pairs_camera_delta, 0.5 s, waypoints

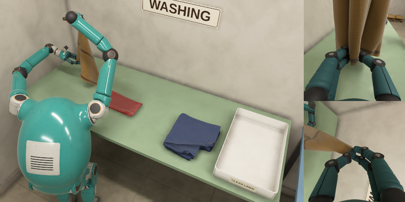R -461 -516 1746, -4 -19 98, 2 -98 -19, 0, tips 0 -5 146, 12 6 147, -12 0 147. L -539 -290 1992, 91 42 8, -23 64 -74, 0, tips 0 9 147, 12 -5 147, -12 -5 148. Base. Camera 1297, 3 -75 -66

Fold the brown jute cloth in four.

R: position x=+7 y=-2 z=-1 rotation rx=-0.1 ry=+1.0 rz=+0.9 thumb thumb_x=+0 thumb_y=+16 thumb_z=-9 index index_x=+0 index_y=-13 index_z=-6 middle middle_x=+0 middle_y=-11 middle_z=-6 | L: position x=-21 y=-6 z=-12 rotation rx=+5.3 ry=-4.7 rz=-1.1 thumb thumb_x=+0 thumb_y=-19 thumb_z=-9 index index_x=+0 index_y=+13 index_z=-6 middle middle_x=+0 middle_y=+16 middle_z=-8 | base forward=+0 left=+0 turn_left=+0.0
